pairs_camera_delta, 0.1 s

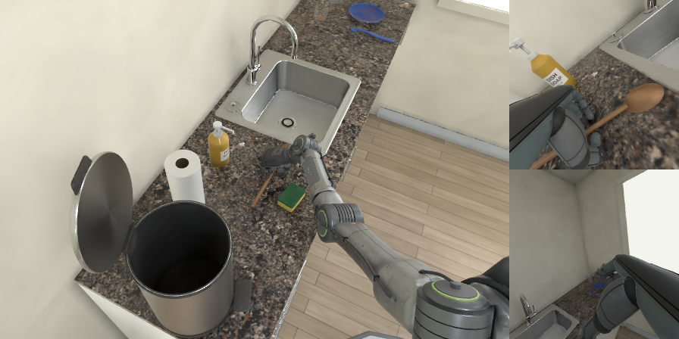R 860 -418 1057, -73 6 68, 19 -94 28, 114, tips 18 -13 147, 25 124 148, 5 125 149, -15 125 145, -33 123 122. L 72 6 1465, -3 61 79, 89 38 -25, 16, tips 20 -32 128, 21 -80 129, 7 -52 88, -12 -48 79, -25 -46 71. Camera 1164, 4 -60 -80

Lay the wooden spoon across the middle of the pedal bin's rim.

R: position x=+0 y=+0 z=+0 rotation rx=+0.1 ry=+0.0 rz=+0.0 | L: position x=+1 y=+1 z=+0 grip=-3 thumb thumb_x=+1 thumb_y=-3 thumb_z=+0 index index_x=+0 index_y=+2 index_z=+0 middle middle_x=+0 middle_y=+0 middle_z=+0 ring ring_x=+0 ring_y=+0 ring_z=+0 little little_x=+0 little_y=+0 little_z=+0
